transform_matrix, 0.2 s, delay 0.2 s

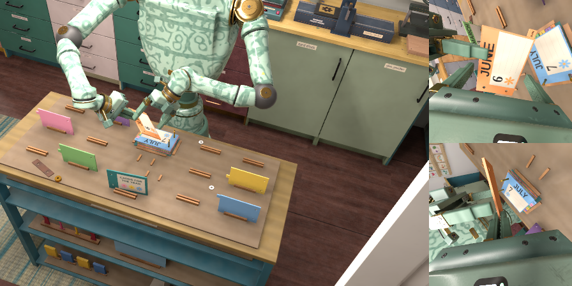R 408 -56 194, -55 53 -65, 46 -46 -76, 3. L 400 -1 180, 45 -46 -77, -54 54 -64, 110. Base. Camera 1346 463 1166, -68 -15 -72, -31 95 10
right matrix: 0.700 0.461 -0.545 0.408 0.714 -0.458 0.530 -0.056 -0.005 -0.760 -0.649 0.194; gripper: 0.003
left matrix: -0.712 -0.538 0.450 0.400 -0.702 0.544 -0.460 -0.001 0.003 -0.644 -0.765 0.180; gripper: 0.110
base: 0.000 0.000 0.000

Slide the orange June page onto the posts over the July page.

right matrix: 0.700 0.461 -0.545 0.408 0.714 -0.457 0.530 -0.056 -0.005 -0.761 -0.649 0.194; gripper: 0.000
left matrix: -0.715 -0.531 0.454 0.406 -0.699 0.539 -0.470 -0.009 0.005 -0.653 -0.757 0.171
base: 0.000 0.000 0.001
